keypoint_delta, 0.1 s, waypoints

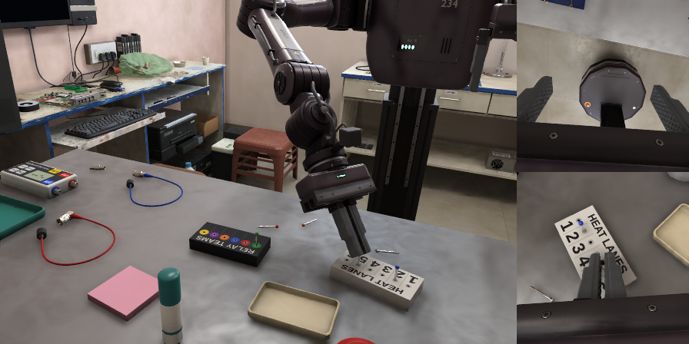R 159 343 520, 33 72 -61, -88 0 -47, 4. L 411 125 654, 0 100 0, -95 0 30, 110. Camera 391, 1 40 92, 100 -3 0

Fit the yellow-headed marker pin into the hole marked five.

R500500500513501507488501494 L500500500
